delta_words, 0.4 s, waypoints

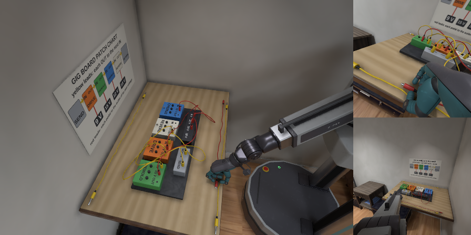R 173 887 428, -7 94 -33, -98 0 21, 6, tips 17 30 103, 18 65 105, 6 36 86, -8 31 78, -18 32 70. Base. Camera 902, -1 72 69, 100 1 0

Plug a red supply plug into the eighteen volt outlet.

R left 1 down 9 near 4 close 2t500502499i500496498m500499500r500500499l501500500 B500500500
